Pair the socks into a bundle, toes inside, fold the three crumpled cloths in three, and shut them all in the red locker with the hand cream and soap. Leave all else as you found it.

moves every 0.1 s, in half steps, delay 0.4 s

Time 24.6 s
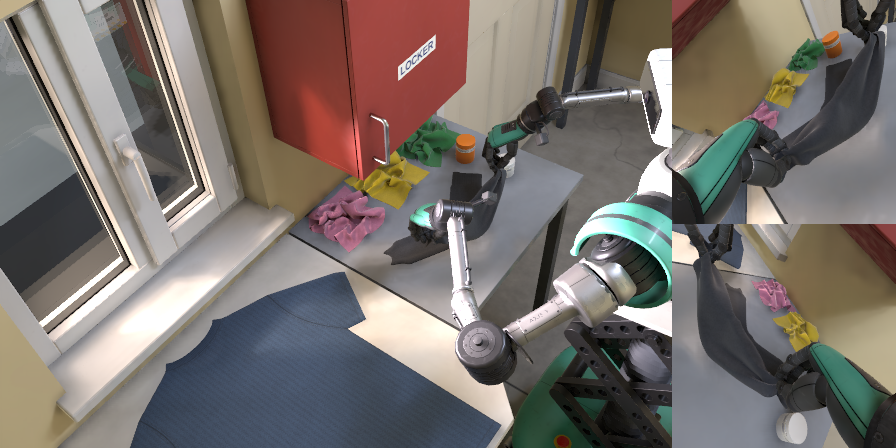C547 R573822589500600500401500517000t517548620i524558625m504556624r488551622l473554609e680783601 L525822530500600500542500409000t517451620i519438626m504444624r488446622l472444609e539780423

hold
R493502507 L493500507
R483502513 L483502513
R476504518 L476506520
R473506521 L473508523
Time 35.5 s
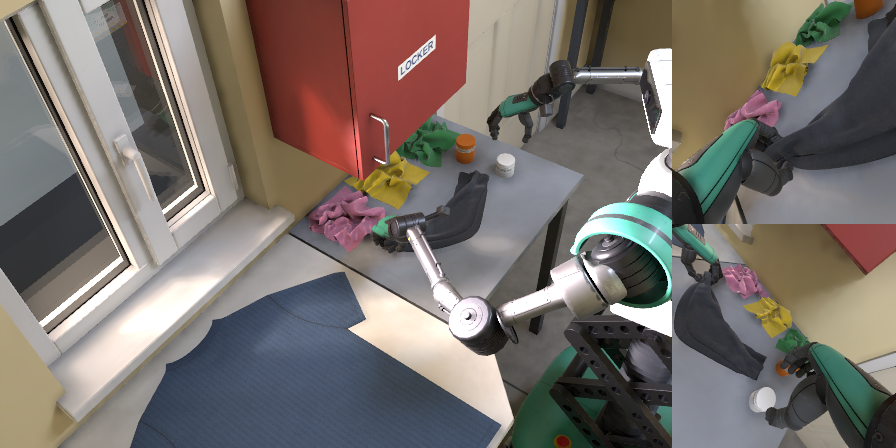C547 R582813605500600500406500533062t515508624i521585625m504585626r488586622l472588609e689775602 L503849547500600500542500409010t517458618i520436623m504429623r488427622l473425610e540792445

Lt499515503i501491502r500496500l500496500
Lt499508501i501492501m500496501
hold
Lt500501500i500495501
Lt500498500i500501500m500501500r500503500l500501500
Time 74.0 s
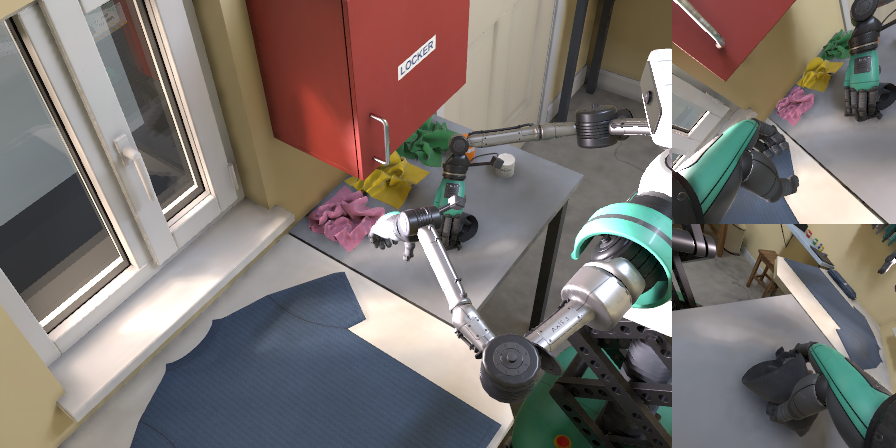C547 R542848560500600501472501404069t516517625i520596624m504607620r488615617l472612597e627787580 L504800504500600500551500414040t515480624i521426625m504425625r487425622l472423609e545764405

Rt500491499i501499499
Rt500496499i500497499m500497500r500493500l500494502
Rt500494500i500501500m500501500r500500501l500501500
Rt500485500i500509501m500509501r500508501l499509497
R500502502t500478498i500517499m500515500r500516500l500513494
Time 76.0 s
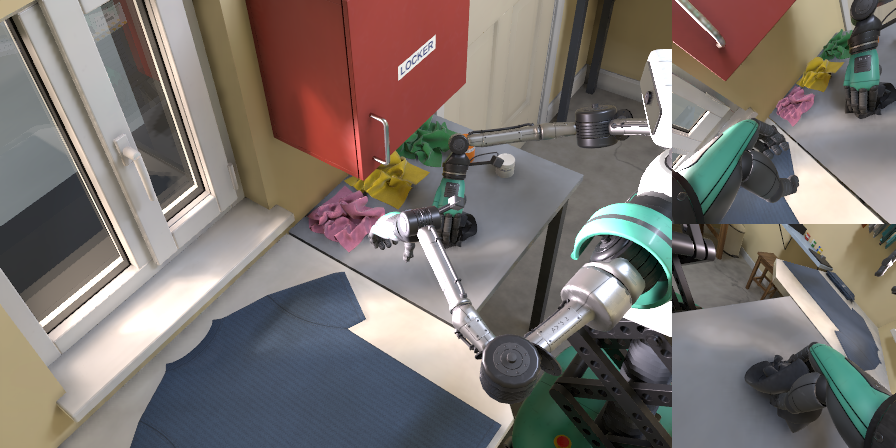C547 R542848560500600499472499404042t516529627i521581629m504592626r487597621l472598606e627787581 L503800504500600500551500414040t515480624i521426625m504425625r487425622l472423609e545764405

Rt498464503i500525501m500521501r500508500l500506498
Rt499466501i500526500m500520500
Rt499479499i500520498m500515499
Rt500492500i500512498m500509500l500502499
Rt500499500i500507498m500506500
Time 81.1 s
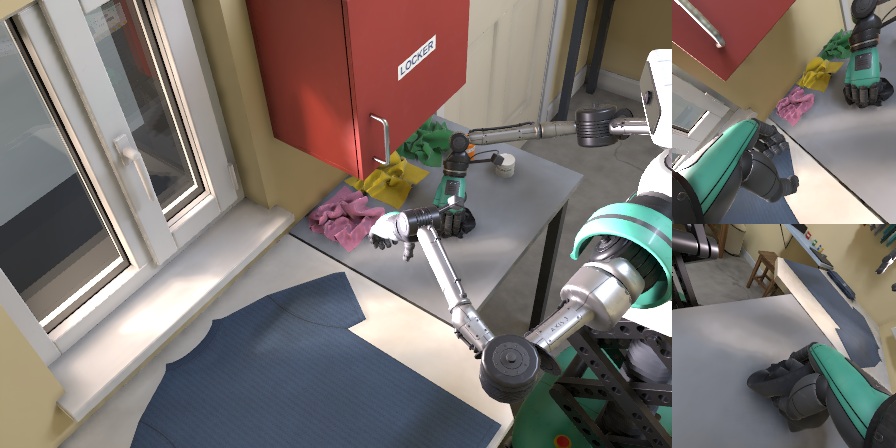C547 R543848563500600500472500404021t516530624i521566625m504566625r487563622l472564610e628787581 L503800504500600500551500414040t515480624i521426625m504425625r487425622l472423609e545764405

R504472501500506500500m500499500l500499500
R504464501500508500500
R504462501500510500500e516486524
R506462501500510500500r500499500
R508466500500512500500
R508472502500512500500
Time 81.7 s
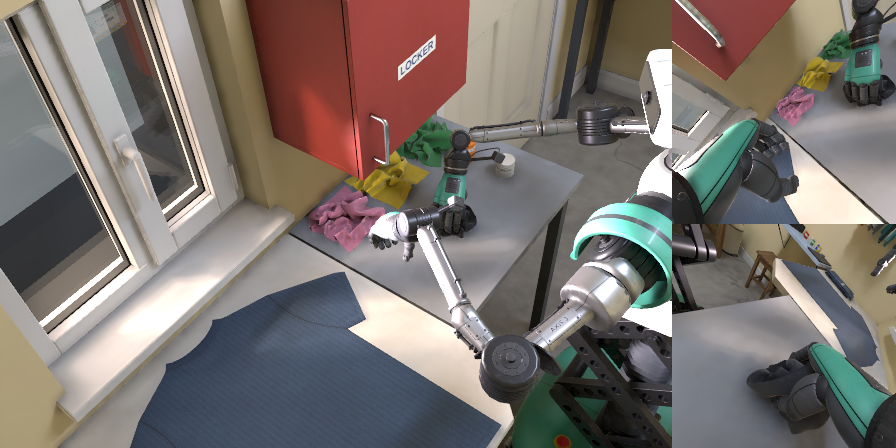C547 R543845563500600500470500405021t515529624i521566625m504566625r487561622l472563610e629787583 L503800504500600500551500414040t515480624i521426625m504425625r487425622l472423609e545764405

R510478502500514500500
R514484503500516500500
R524488505500520498500
R531488506500522498500
R539490510500524498500
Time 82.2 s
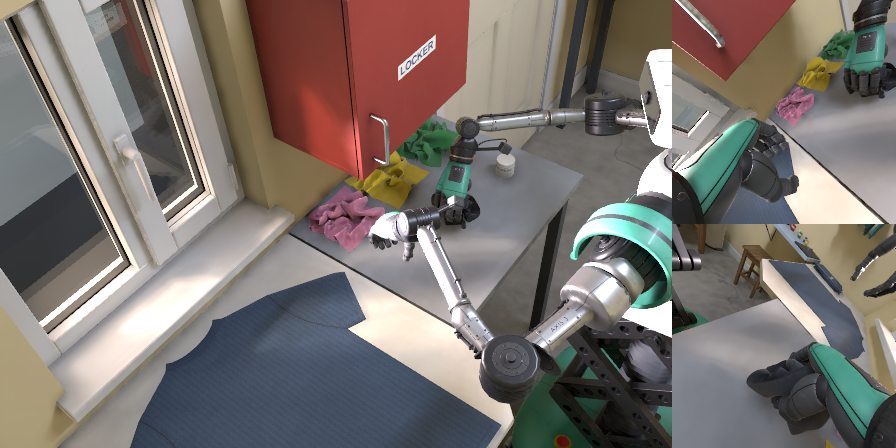C547 R545836563500600500460500408021t515529624i521566625m504565625r487560622l472562610e634784589 L503800504500600500551500414040t515480624i521426625m504425625r487425622l472423609e545764405

R544490513500526498500
R550490514500530498500
R554490515502532498500
R556490517502532498500
R557492520502532498500
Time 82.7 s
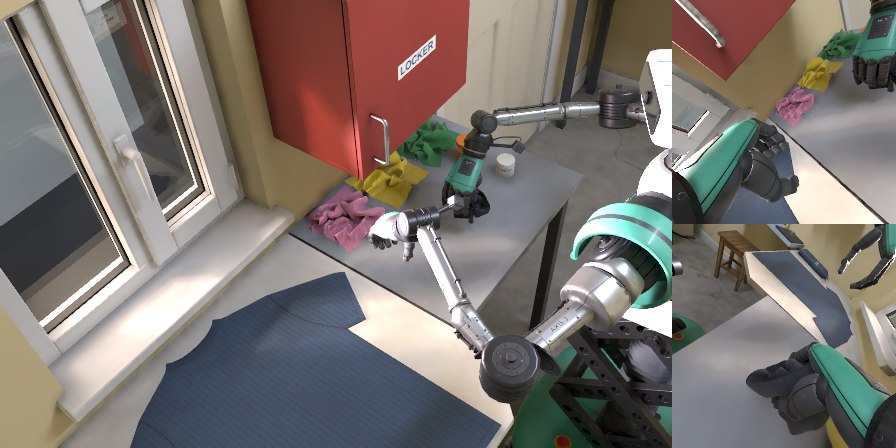C547 R551832564501600501443501418021t515529624i521566625m504565625r487560622l472562610e645785595 L503800504500600500551500414040t515480624i521426625m504425625r487425622l472423609e545764405

R557494522501532496500
R557494522501534496500e566478515
R554496523503534496500
R553496523503532496500
R548496524501532494500
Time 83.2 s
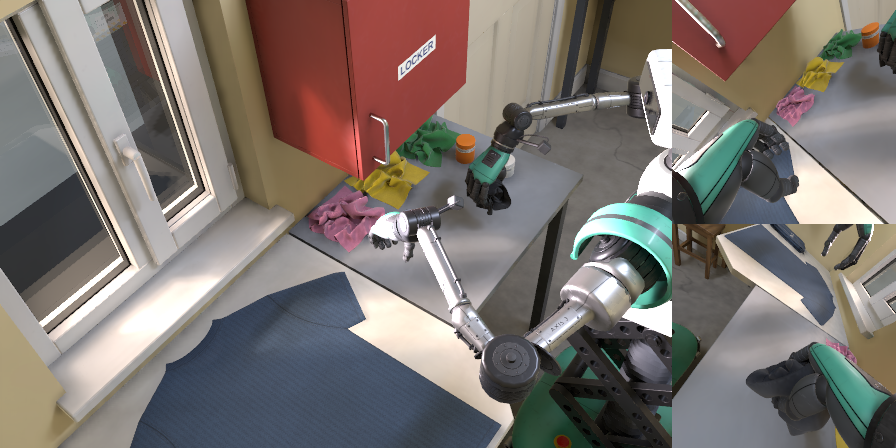C547 R566830569503600502422503438021t515529624i521566625m504565625r487560622l472562610e664783601 L503800504500600500551500414040t515480624i521426625m504425625r487425622l472423609e545764405

R544498525501530494500
R542500527501530494500
R539500528501530494500
R540502533502532492500
R542504535502534490500
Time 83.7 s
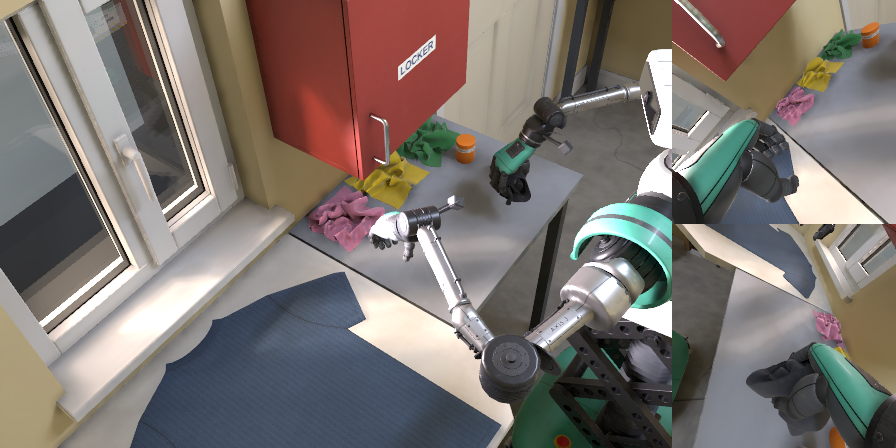C547 R581829575507600502407507465021t515529624i521566625m504565625r487560622l472562610e681778603 L503800504500600500551500414040t515480624i521426625m504425625r487425622l472423609e545764405

R541504537500534490500
R541504539498534489500
R541508539498534487500
R540508537498534487500
R538508536498532487500
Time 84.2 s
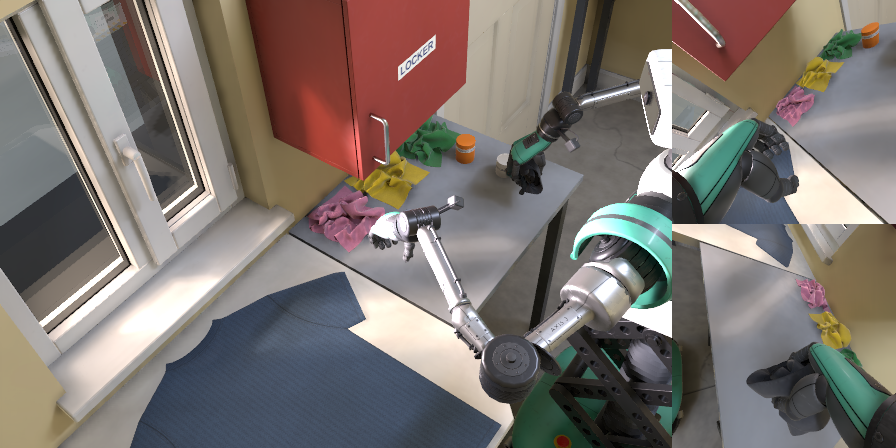C547 R592830583514599500401514494021t515529624i521566625m504565625r487560622l472562610e692773602 L503800504500600500551500414040t515480624i521426625m504425625r487425622l472423609e545764405

R534510535498530487500
R531512531498526487500
R525512526498524489500
R520512520498520491500
R513512517498514491500
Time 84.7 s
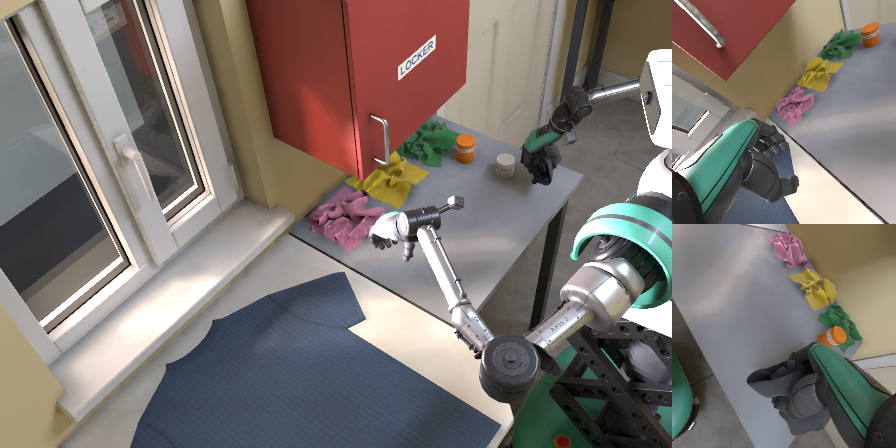C547 R603831592523597492406524525021t515529624i521566625m504565625r487560622l472562610e700769601 L503800504500600500551500414040t515480624i521426625m504425625r487425622l472423609e545764405

R508516512498510491500
R505520507497508493500
R505526505497506493500
R503530505497506493500
R501534504497506493500
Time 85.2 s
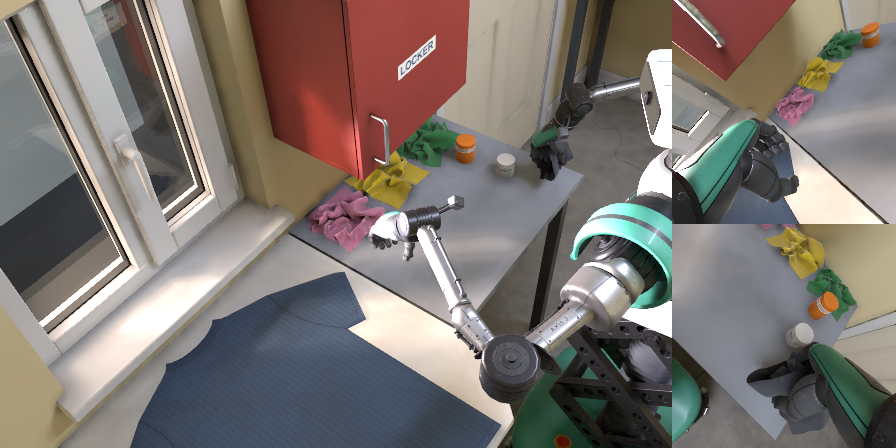C547 R610835599530594485416533542021t515529624i521566625m504565625r487560622l472562610e701768601 L503800504500600500551500414040t515480624i521426625m504425625r487425622l472423609e545764405

R502532502499504496500
R502526502499502496500
R502520502498502498500e491500502
R500512500
R500504500
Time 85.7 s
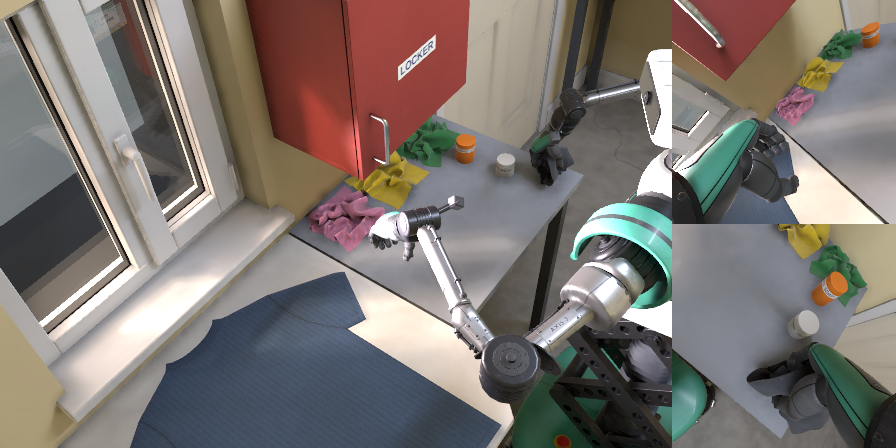C547 R611842600535592480421540546021t515529624i521566625m504565625r487560622l472562610e698772601 L503800504500600500551500414040t515480624i521426625m504425625r487425622l472423609e545764405

hold
hold
R500500500
R498500502502502502500t501500500i500501500m500501500r500503500l500503500
R496498501t500493500i500506500m500507500r500510500l500509500
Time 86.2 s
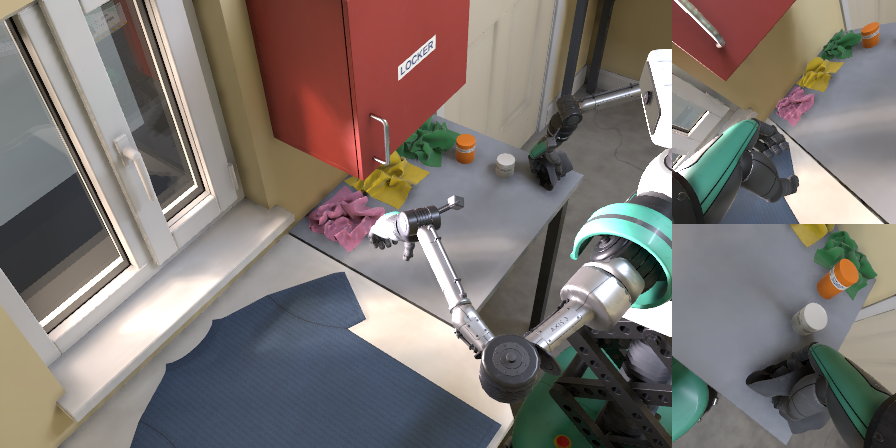C547 R612847600536591478422542547021t515529624i521565625m504565625r487560622l472562610e697773601 L503800504500600500551500414040t515480624i521426625m504425625r487425622l472423609e545764405

R495498503502500502500t500497500i500502500m500503500r500507500l500507500
R495498503503500505500t500492499i500508500m500507500r500510500l501510500
R495500503503502505500t500498500i500504501m500503501r500503500l500504500
R496498501503502505500t500493500i500510500m500509501r500507500l500508499
R496498501503500507500t500498500i500507500m500506501r500502499l500503499
R495498503505500507500t501493500i501513500m501512500r500507499l500507500
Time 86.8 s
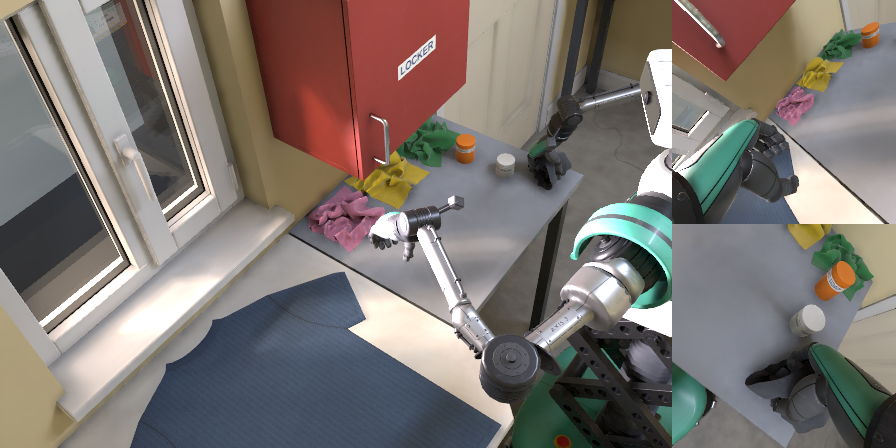C547 R611847601534592479422540548028t515525625i521568625m504568625r487568622l472569610e697773601 L503800504500600500551500414040t515480624i521426625m504425625r487425622l472423609e545764405

R497500504505502505500t501498500i501507500m501507500r500502500l500502500
R496500501505502507500t500493500i500511500m500511500r500507500l500506500
R496500501503502507500t500497500i500507500m500507500r500503500l500502500
R496498501503502507500t500492500i500512499m500512500r500508500l500508500
R498498502505500507500t500497500i500507500m500507500r500503500l500503500
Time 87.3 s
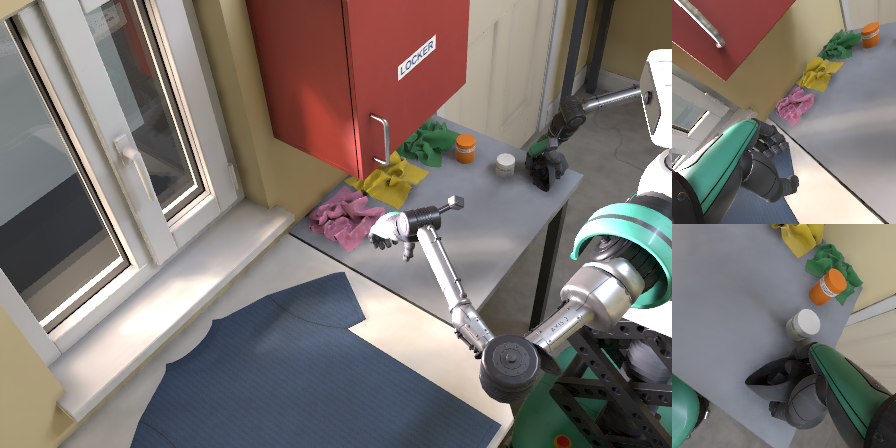C547 R609846602529594482420534550045t515518624i521578625m504578625r487576621l472579609e698772601 L503800504500600500551500414040t515480624i521426625m504425625r487425622l472423609e545764405

R498498502505500507500t500492500i500508500m500511500r500508500l500507499
R498496502505502507500t500496500i500498501m500506500r500504500l500503500
R498496502505502507500t500493500i500499500m500508499r500507500l500506499
R498496500505500507500t500495500m500501500
R500496500505500507500t500494500i500503500r501506500l500504498
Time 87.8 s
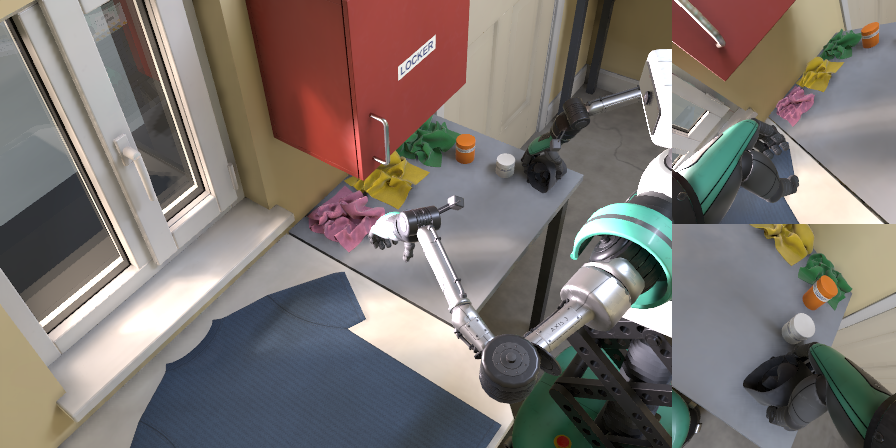C547 R608846602522597486419526552065t515511624i521591625m504590625r487584622l472586609e700771600 L503800504500600500551500414040t515480624i521426625m504425625r487425622l472423609e545764405

R502494500503500507500m500497501
R502488498503500507500t500496500i500504500m500499501r500504500l500504498
R503480496505500507500t500497500l500505498
R505468497507500507500t500497500i500503500m500502500r500503500l500506497
R505458495505500507500t500497500m500502500
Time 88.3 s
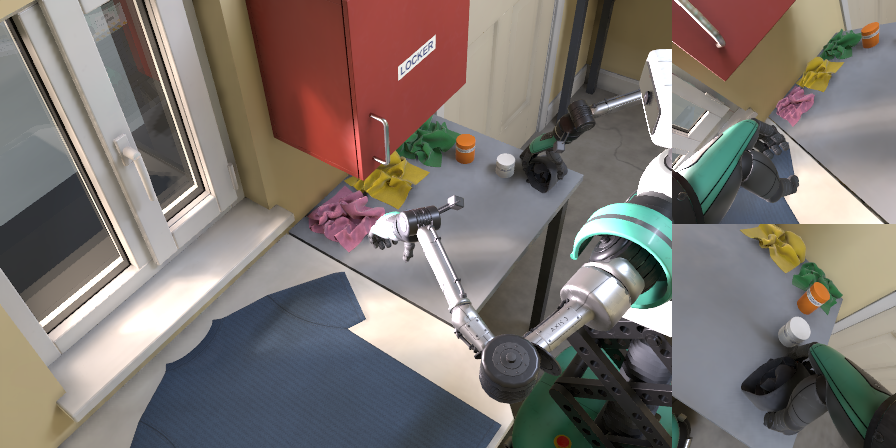C547 R607845603516598490418519554077t515502624i521592625m504595625r487593622l472592608e702770600 L503800504500600500551500414040t515480624i521426625m504425625r487425622l472423609e545764405

R507452495505500507500t500497500i500503500m500503500r500503500l499504498
R507450495505500507500m500503500
R505454497503500507500t500497500i500503500m500504500r500504500l499506497
R500458498503500507500
R494464499r500502500
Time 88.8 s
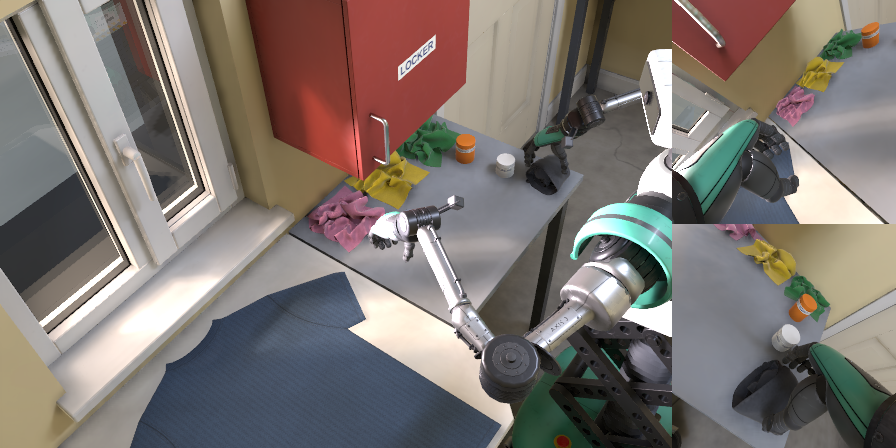C547 R608837602509599494417511555085t515497624i521597625m504596625r488597622l473594607e707766598 L503800504500600500551500414040t515480624i521426625m504425625r487425622l472423609e545764405

R488468500502498502500
R476470499501496504500
R467470500501496504500
R459472500502496502500
R455472501502496502500
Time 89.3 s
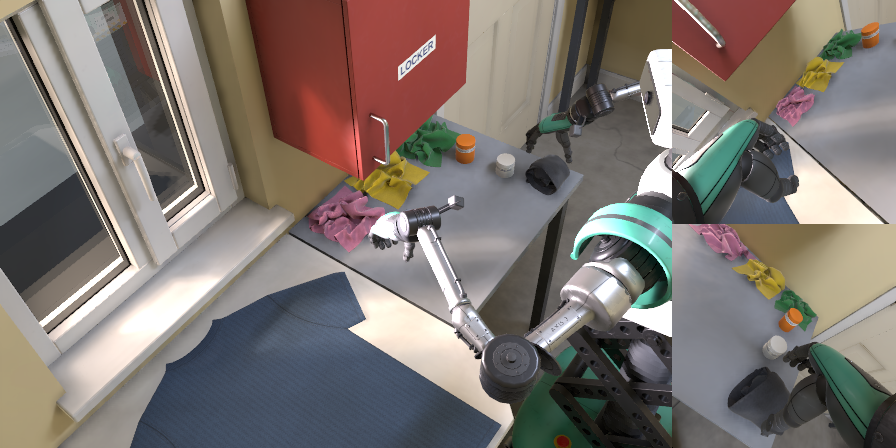C547 R608826601504600498417504555092t515493624i522600625m504601626r488601622l473597606e711761597 L503800504500600500551500414040t515480624i521426625m504425625r487425622l472423609e545764405

R455476501502494502500
R459480502
R467484501502496502500
R475488501
R486494499
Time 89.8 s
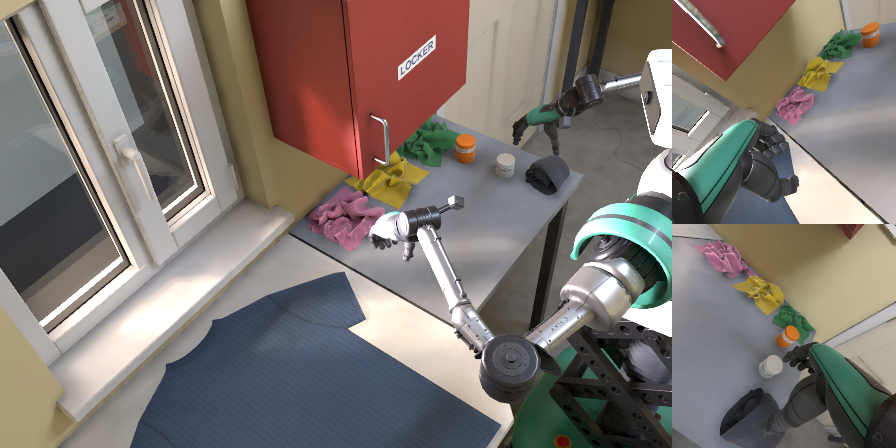C547 R598818602501600499414501552092t515493624i522600625m504601626r488601622l473597606e705764600 L503800504500600500551500414040t515480624i521426625m504425625r487425622l472423609e545764405

hold
hold
hold
hold
Rt500499500i500502500m500501500
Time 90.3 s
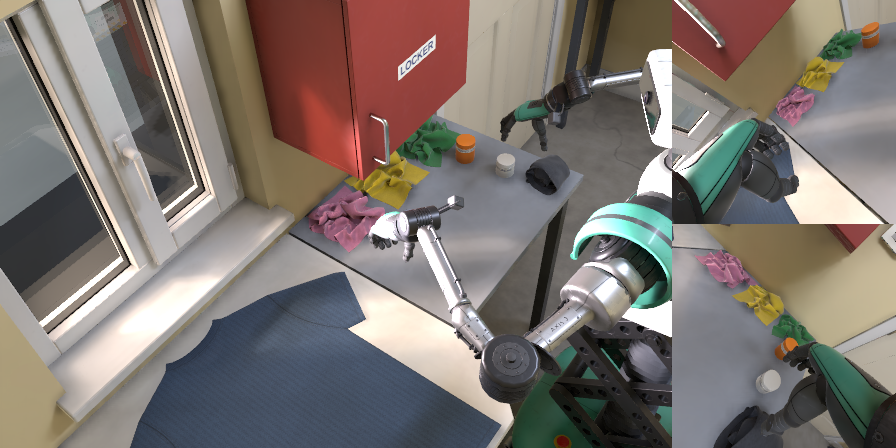C547 R591815602500600500413500549092t515493624i522600625m504601626r488601622l473597606e697768602 L503800504500600500551500414040t515480624i521426625m504425625r487425622l472423609e545764405

Rt500497500i500504500m500503500r500502500l499504498
Rt500496499i500505499m500505500r500504500l499506497
Rt500496499m500505500r500505500l499506497
Rr500504500l499506497
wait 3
B503500500
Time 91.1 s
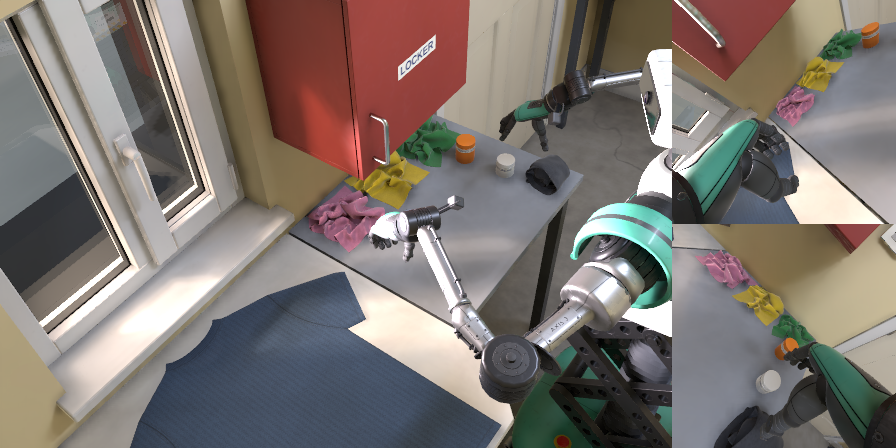C547 R591815602500600500413500549096t515489623i522604625m504605626r487605622l472601604e697768602 L503800504500600500551500414040t515480624i521426625m504425625r487425622l472423609e545764405

B510500501
B520500502
B526500503
B527500503
B522500502
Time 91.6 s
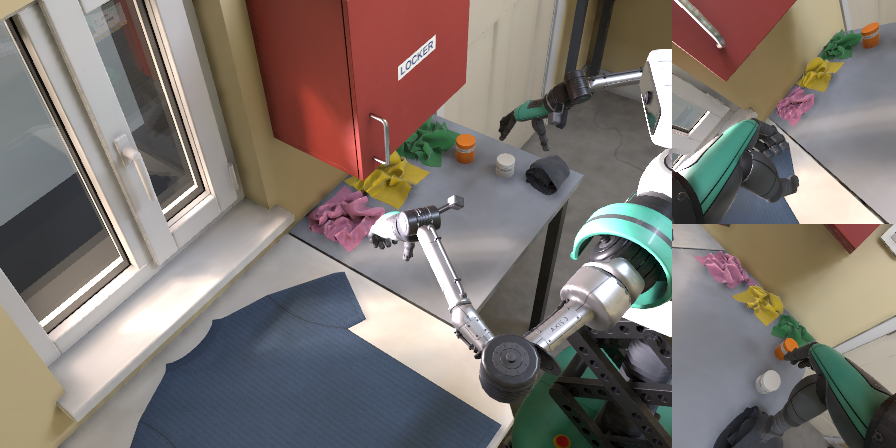C547 R590815602499600500413499549096t515488623i522604625m504606626r487607622l472604602e697768602 L503800504500600501551501414040t515480624i521426625m504425625r487425622l472423609e545764405

B512500501
R507494495
hold
hold
hold
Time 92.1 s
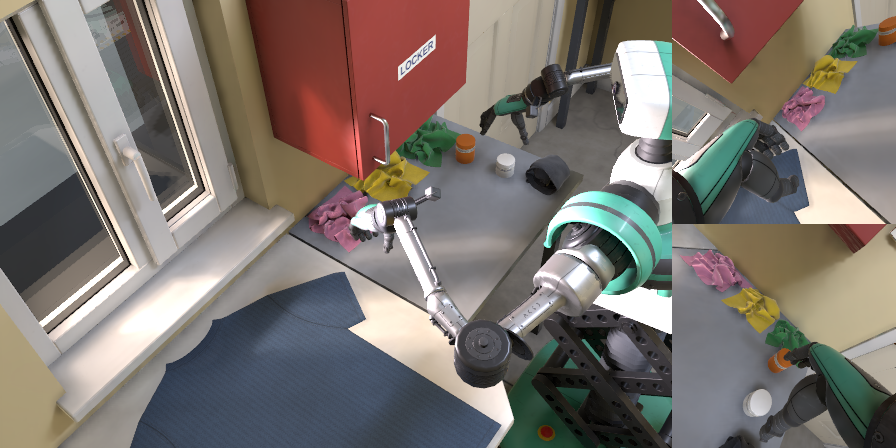C547 R579816611500600500413500549096t515488623i522604625m504606626r487607622l472604602e687768610 L492801512500600500552500414040t515480624i521426625m504425625r487425622l472423609e536764412

hold
hold
hold
hold
hold
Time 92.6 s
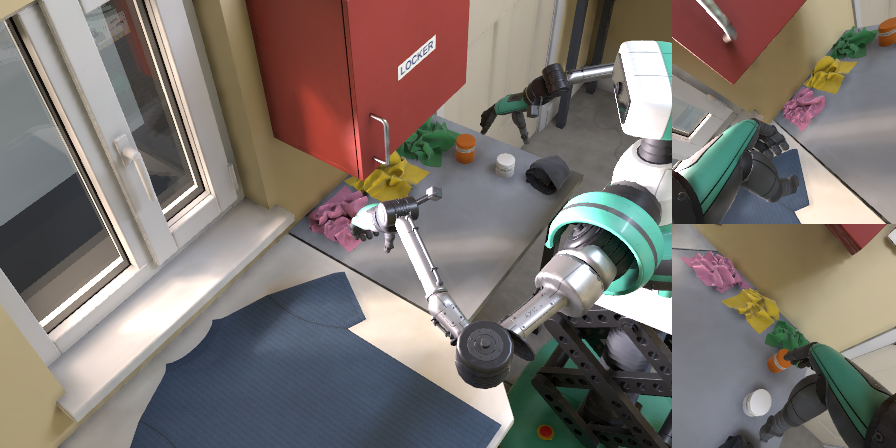C547 R579815610500600500413500549096t515488623i522604625m504606626r487607622l472604602e686768611 L493800511500600500552500414040t515480624i521426625m504425625r487425622l472423609e536764412

R498500500i500499500m500499500 L500502502
R492502498500496500500t501501500r500496500l500498501 L504506511500502500500
R487502495500490500500t501509502i499495501m500497500r500493500l501495503 L512512521500504500500
R479504492500484500500t500501501i500501500m500498500r500499500l500499501 L516518532500506500500
R473506491500482500500t500505501i500501499m500493500r500496500l500497502 L520524541500508500500i500499500m500499500
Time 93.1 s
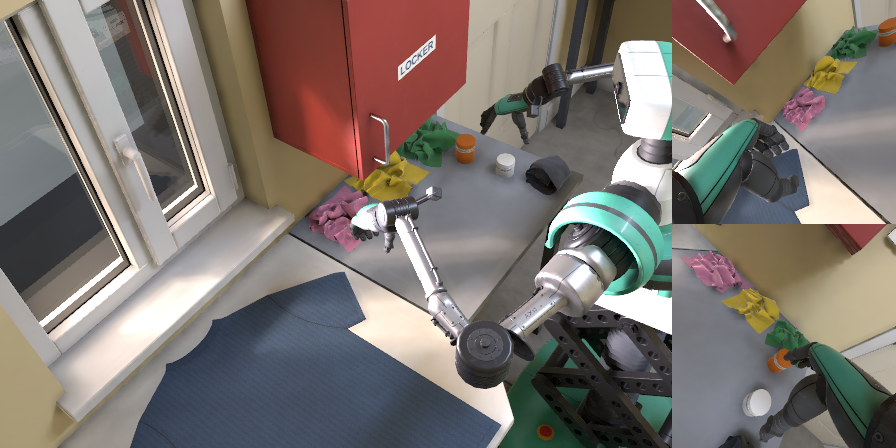C547 R579815610500600500413500549096t515488623i522604625m504606626r487607622l472604602e686768611 L493800511500600500552500414040t515480624i521426625m504425625r487425622l472423609e536764412

R469508490500480500500t500505500m500496500r500496500l500497502 L523528548500510500500i500500501m500501500
R466510489500478500500t500506500i500498499m500494500r500493500l500496502 L526530552500510500500
R466510489500478500500t500504500i500495499m500496500l500496502 L529534557500510500500i500501500
R466512489500480500500t500504500i500497498m500493500r500494500l500495502 L530538561500512500500
R467512489500482500500t500505500i500507498m500490500r500496500l500495502 L532540566500512500500
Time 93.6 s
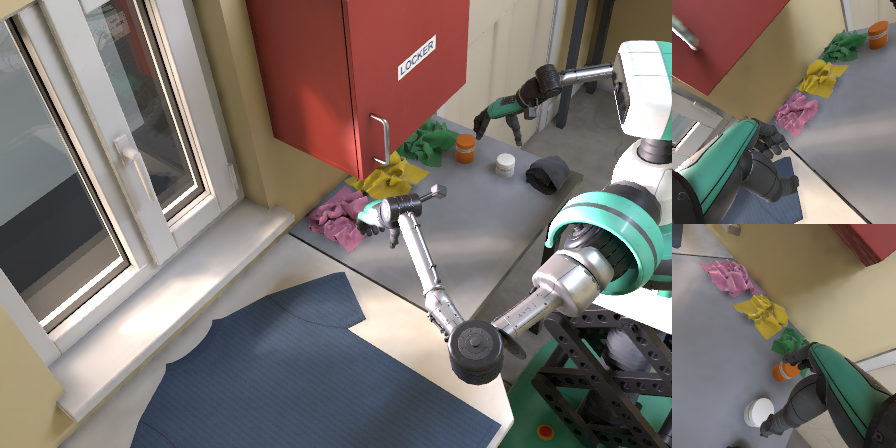C547 R574816608500600500407500538091t515493624i521598627m504601626r487601622l472601604e683770612 L497805519500600500547500412040t515480624i521426625m504425625r487425622l472423609e533770417

R469514490500482500500t500507500i500513498m500494500r500494500 L533540568502512502500m500499501r500501500l500501500
R471516490500484500500t500504500m500495500l500494501 L534538566502514502500m500500501
R471518490500488502500t500505500m500495500r500494500l500493501 L534538566500514500500
R471522490500488502500t500504500l500494501 L532538564500512500500
R471526490500488500500t500507500m500495500r500494500l500494500 L532538562502512500500
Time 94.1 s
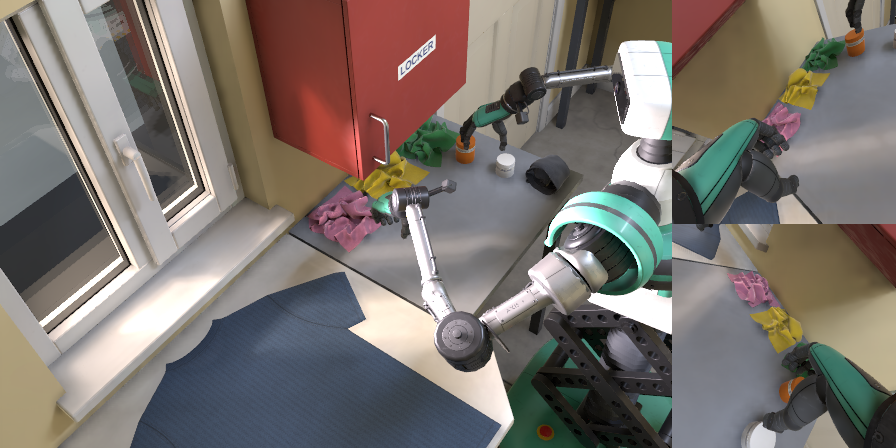C547 R565820606501600500402501519077t515502624i521597626m504591626r488593622l472592608e674775612 L505815536501600500537499407039t515480624i521426625m504426625r487425622l472423609e530781430

R471528490500490500500t500504500m500495500 L529534559502510500500
R473528491502490500500t500506500m500495500r500495500l500496500 L526530554502510500500t500499500
R475526491502490500500m500495500r500495500l500497500 L523528546500508500500
R479524494500492502500t500506500m500495500r500495500l500495500 L521524539500508500500
R485520495500494502500t500503500m500495500r500495500 L516518530
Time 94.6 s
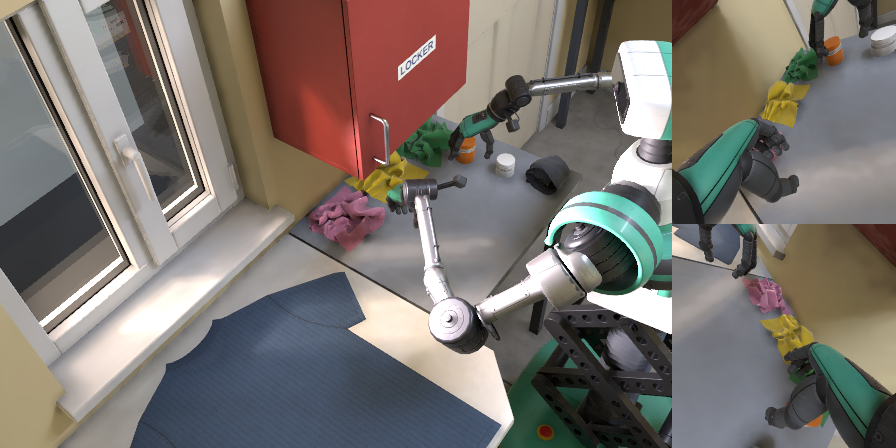C547 R557826603501600500400501507069t515510624i521604625m504584626r488585622l472583609e666779612 L515826553500600500526500403039t515481624i521426625m504426626r488426622l472424609e530790445

R489514496t500503500m500495500r500495500 L512512521502504500500
R495506497500498500500t500503500r500496500 L506506511
L502502502
Rt500503500
Rt500507499i500495501m500497499r500508500l500509500
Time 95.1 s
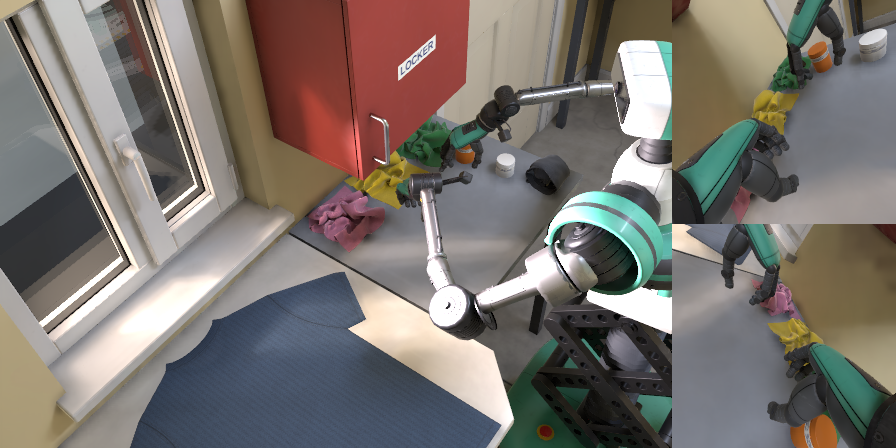C547 R551832601500600500400500499059t515516624i521604625m505576626r488578622l472576609e660782611 L520832564500600500519499402038t515480624i521426625m504426626r488426622l472424609e531795456

Rt501520495i500487503m500494498
Rt499500500i500496500m499500500r500498500l500498500
Rt499495501i500495499r500495500l500496500
Ri500494498l500496500
Ri500490499r500497500l500497500
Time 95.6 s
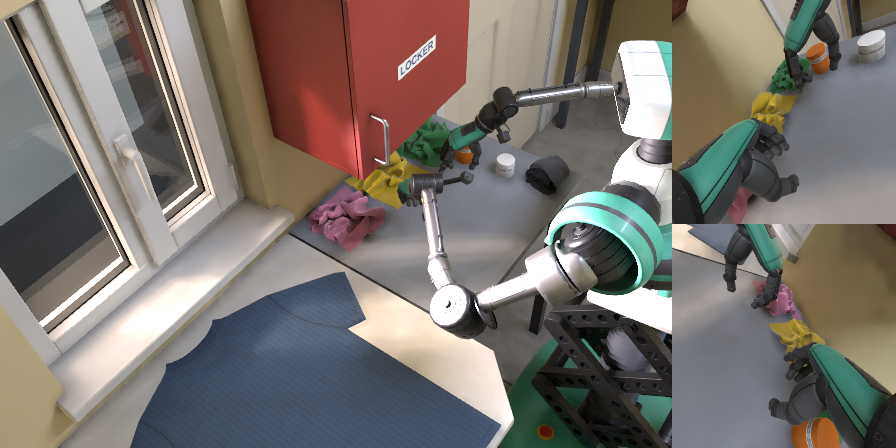C547 R551833601500600500400500499049t516522624i521601626m505572625r488578622l472581609e659783610 L521833564500600500518500402038t515480624i521426625m504426626r488426622l472424609e532795457

Ri500488500
Ri500487500
Ri500487500
R498502502t502515497i500494500m501496499 L499502504
R491510506t500499500m500501500 L496510511
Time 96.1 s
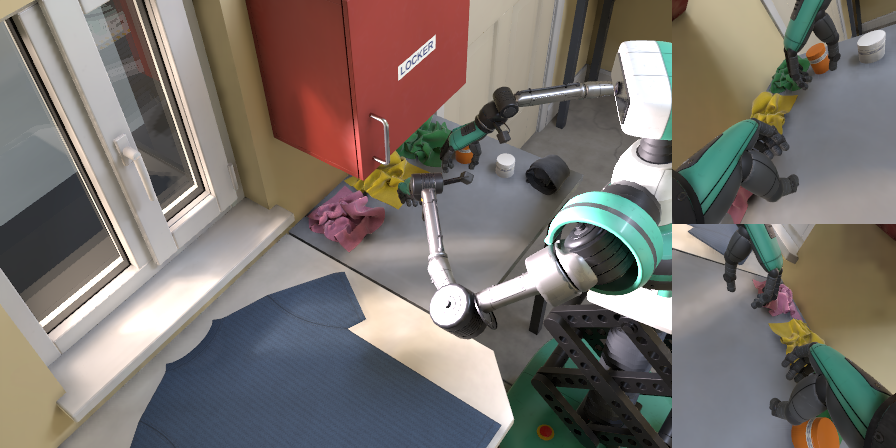C547 R551833601500600500400500499044t515521624i521588625m504573625r488575622l472577609e659783610 L521833564500600500518500402038t515480624i521426625m504426626r488426622l472424609e532795457

R482518511t500497500i500498500m500501500 L492518519
R473524513 L487522526
R468524516 L483524531
R466522518 L483522535e501498535
R463518519e463500492 L483518535
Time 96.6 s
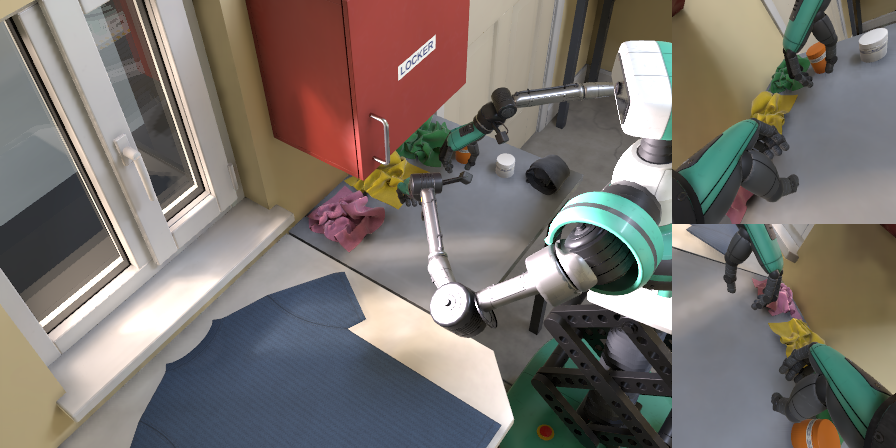C547 R549834602500600500400500499032t515526624i521575625m504572625r488574622l472576609e658783610 L520834566500600500518500402038t515480624i521426625m504426626r488426622l472424609e532796458

R461512521 L478512536
R457506522 L476508540
R452506523 L473506542
R450504525 L471504543
R452504523 L471504543
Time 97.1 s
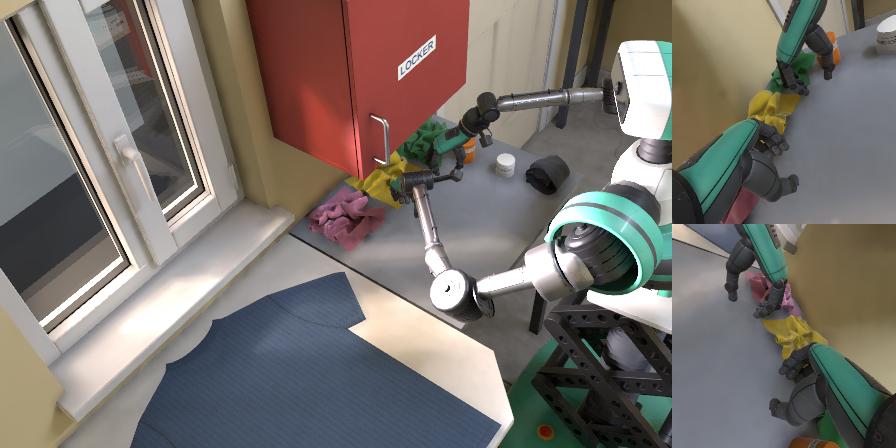C547 R540840607500600500400500499038t515520624i521573625m504573625r488574622l472576609e650785608 L515840575501600500518500402038t515480624i521426625m504426626r488426622l472424609e533796467

R457504520 L474504538
R466504516 L480504529
R475506511 L485506522
R486510507 L493510515
R491514502 L496514509
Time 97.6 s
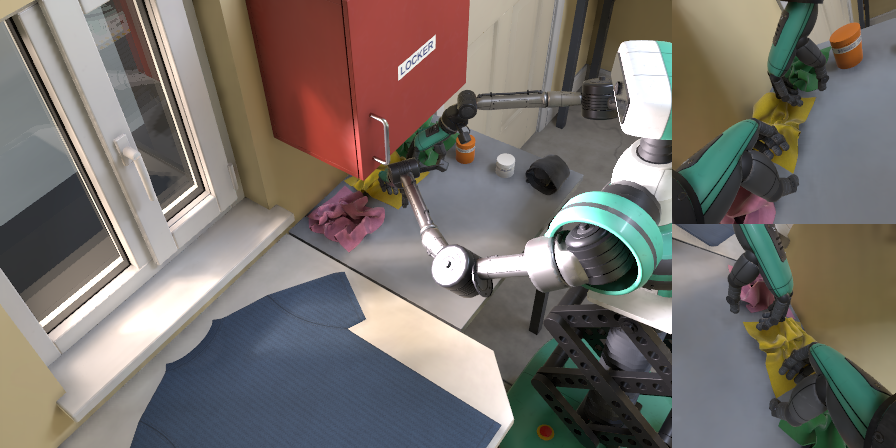C547 R528842613500600500400500499038t515520624i521573625m504573625r488574622l472576609e636785604 L508842587501600500518500402038t515480624i521426625m504426626r488426622l472424609e535793481

R494518501 L497518505
R496518501 L497520504
R498514502 L499516504
R498510500 L500510502
hold
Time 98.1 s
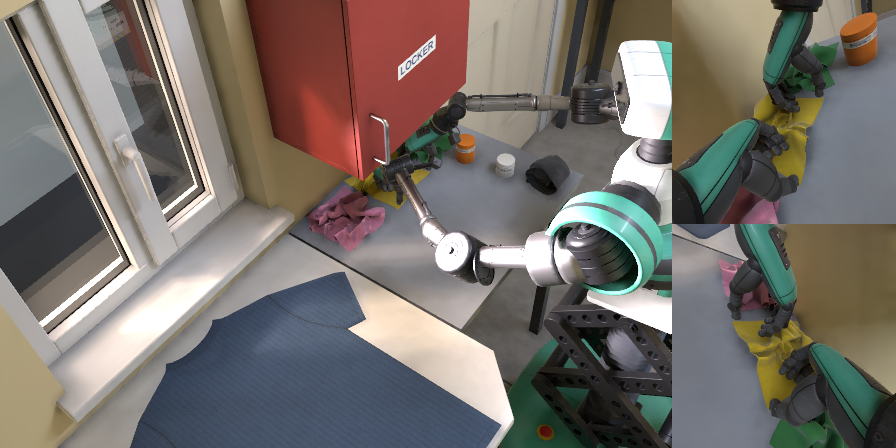C547 R523845616500600500400500499038t515520624i521573625m504573625r488574622l472576609e628785600 L505845591500600500518500402038t515480624i521426625m504426626r488426622l472424609e537791488

hold
L500500500
L500500500
hold
hold
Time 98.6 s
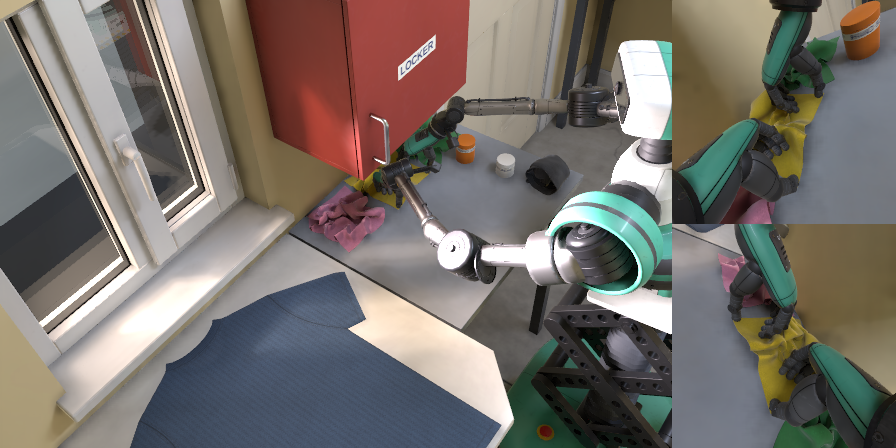C547 R522848616500600500400500499038t515520624i521573625m504573625r488574622l472576609e626786598 L505848592500600500518500402038t515480624i521426625m504426626r488426622l472424609e539792490

R500502500 L500500500
R500504500500500502500 L500502500502500500500
R500504500499500504500 L500504500504500501500
R502504500499500504500 L500504498504500501500
hold
hold
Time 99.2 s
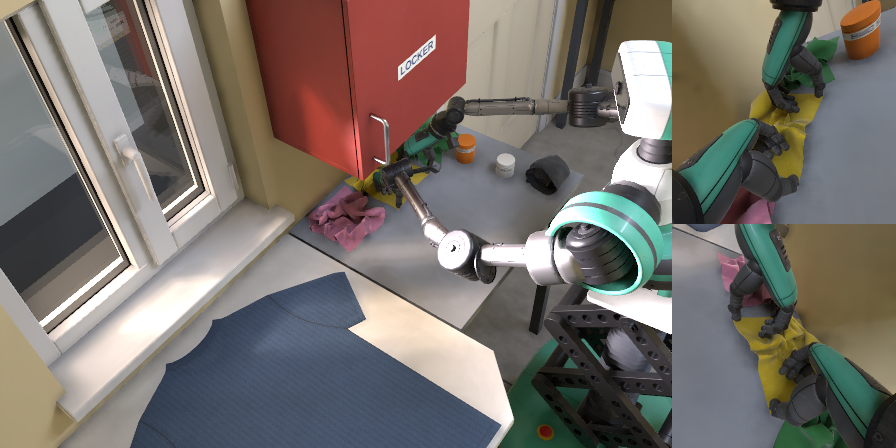C547 R522848616500600500400500499038t515520624i521573625m504573625r488574622l472576609e626786598 L505849592500600500518500402038t515480624i521426625m504426626r488426622l472424609e539792490

Rt501500501
hold
Rt501502500i500498500m500498500r500498500l500498500 Lt501498500i500502500m500503499r500502500l500502500
Rt501506499i500497500r500494500l500494500 Lt501491499i500505499r500506500l500506500
Rt501517496i500492499m500495499 Lt502480495i500510498m500506498
Rt502525493i500488497m500493498r500495500l501495500 Lt503474492i500513497m500507498r500505500l500505500
Rt502523493i500488497m500493498l501497500 Lt502478493i500512497m500507498r500504500l500504500
Rt501513496i500492498m500494499r500496500l500496500 Lt501490497m500506499r500504500l500504500
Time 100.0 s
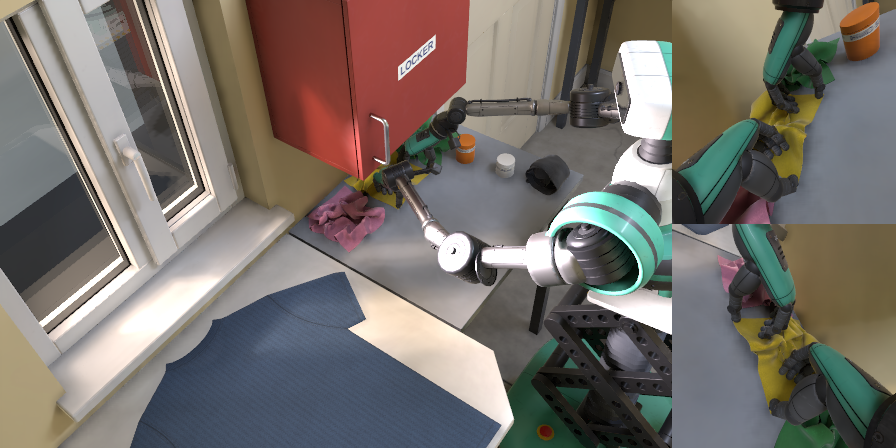C547 R522848616498600500400498499037t515521625i521573625m504573625r488573622l472575609e627787598 L505849592500600502518502402038t514479624i521427625m504427626r488426622l472424609e539792489

Rt500502500i500497500r500496500l500495500 Lt498518507i500493503m500498502r500499500l501500500
Rt499496503i500499501m500498501r500496500 Lr500498500
Rt499497502i500498500r500496499l500496500 Lt498516506i500494503m500499502r500501500l501500500
Rt500497502i500499500r500496500l500497500 Li500499501m500501501r500502500l500501500
Rt500500501i500498500m500498500r500496500l500497500 Lt500501501i500502500l500503500
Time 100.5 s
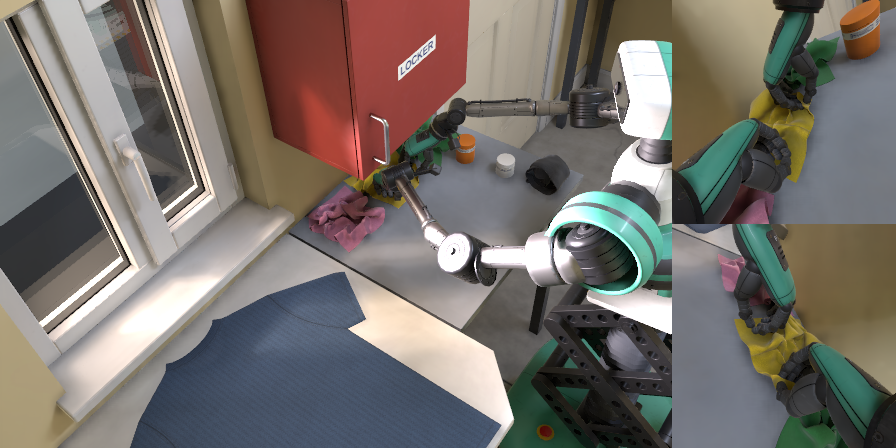C547 R522849616498600500400498499002t517545618i521560623m504564623r488566622l473568609e627787598 L505849592500600502518502402000t517453617i521441622m504436623r488434622l472432609e539793489

Rt500502500m500497500 Lt500498500r500505500l500505500
Rt500506498i500496499m500496499l500498500 Lt501492498i500505499m500502499r500506500l500506500
Rt502514494i500491497m500494499r500498500l500498500 Lt500499500i500502500m500502500r500504500l500503500
Rt501512495i500492498l500498500 Lt501489497i500506499m500504499r500503500l500503500
Rt501510496i500493498m501497499 Lt499502501i500501500m500501500r500499500l500499500
